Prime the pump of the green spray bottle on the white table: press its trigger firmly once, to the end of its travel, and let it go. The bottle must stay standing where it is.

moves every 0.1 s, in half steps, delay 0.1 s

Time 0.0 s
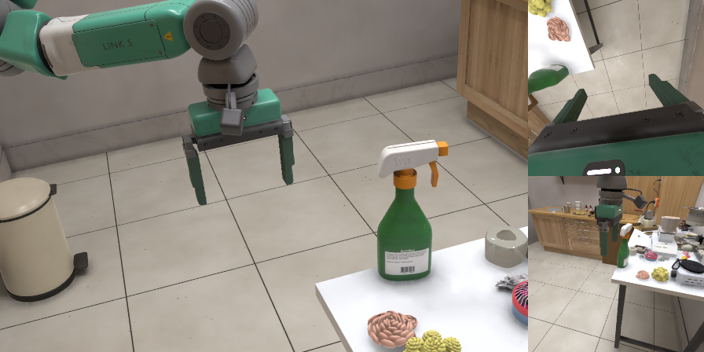C531 R486609430500600500404500473110e404555458

hold
R512492505493502499500
R530478514483504498500
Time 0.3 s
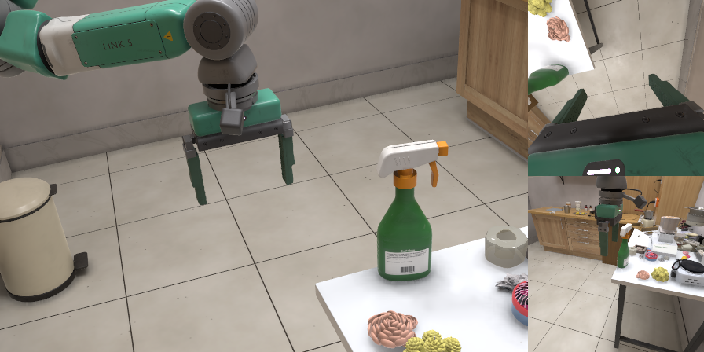C531 R486609430500600500404500473110e404555458

R552468530475506495500
R565464538466508495500
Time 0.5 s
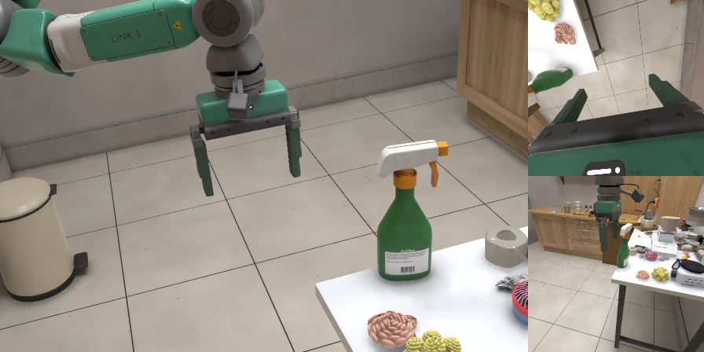C531 R490606432501600492403499475110e405555458

R571468546463508494500
R572472552461508494500
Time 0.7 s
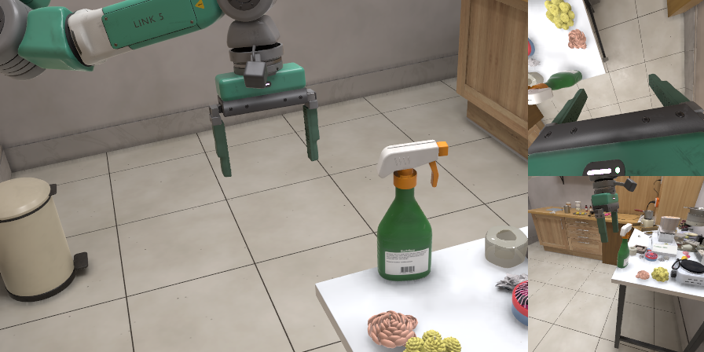C531 R497603436502598479402498478110e409557458

R573480557461508494500e568514501
R575486558461508494500e578514502
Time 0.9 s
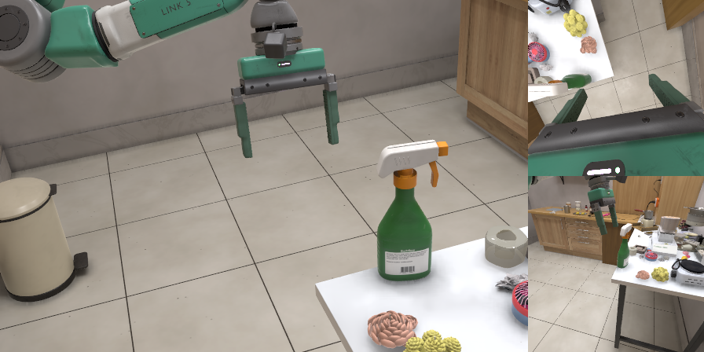C531 R505600441504594466402497482110e415559459

R573492554461508494500e586514509
R572498555461508494500e591516518
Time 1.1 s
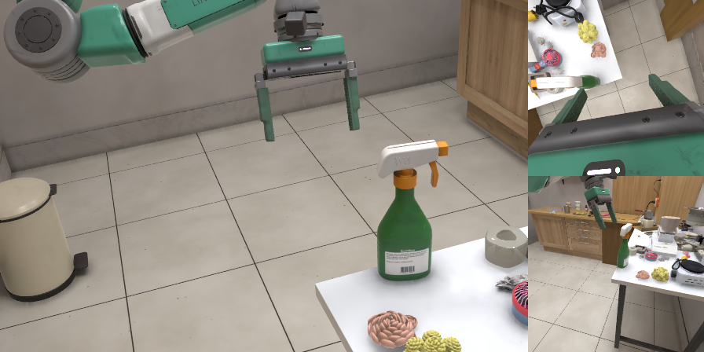C531 R513599447504588453401497485110e424560459

R575508553461508494500e597514526
R577516548461508494500e599512534
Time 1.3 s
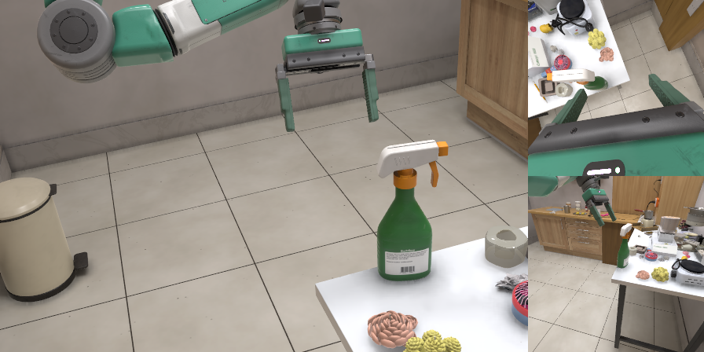C531 R520599453504580441401497489110e433562461

R577528539461508494500e597508539
R575540526461508494500e595502543
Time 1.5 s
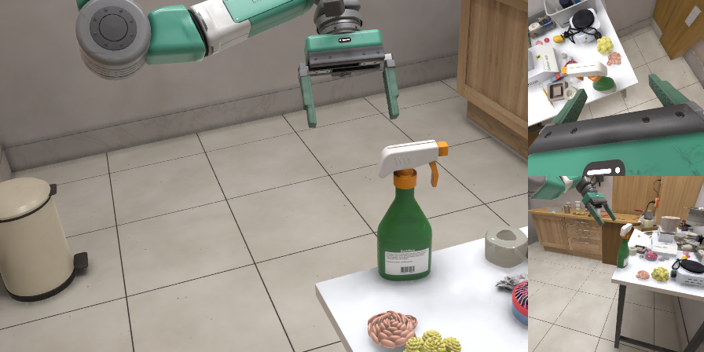C531 R528601458504571430400498492110e444563464

R572550508461508494500e590496543
R564558489462508493500e586492543
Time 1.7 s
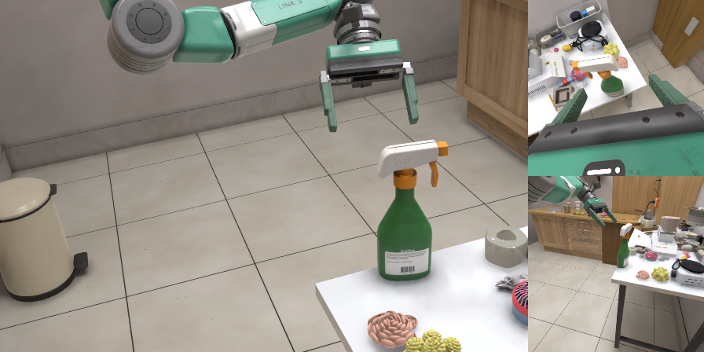C531 R536606460503560420400499496110e454564469

R550556474468506494500
R535548468473504496500
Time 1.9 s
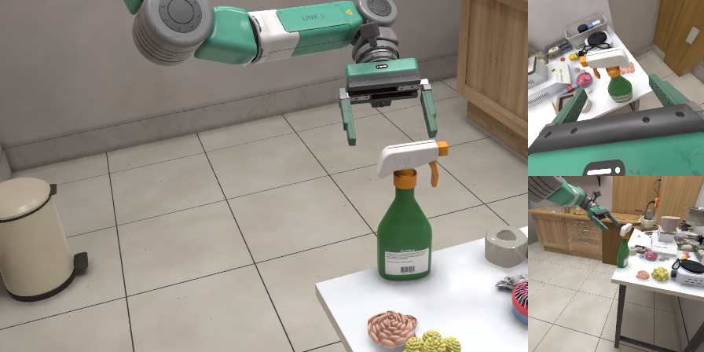C531 R542612459501548412400501499110e463563473

R518530475483502498500
R507514487
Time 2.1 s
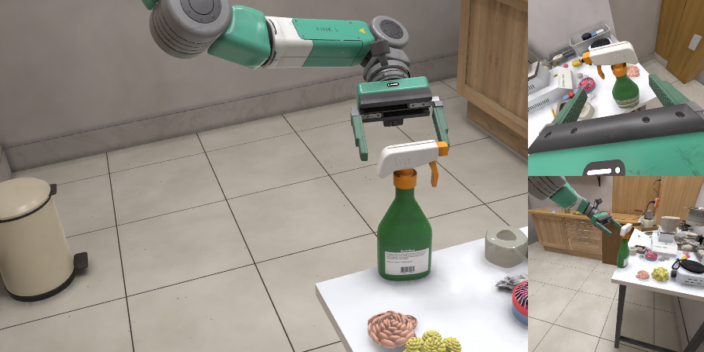C531 R545616456500540408400502501110e470562477

hold
hold
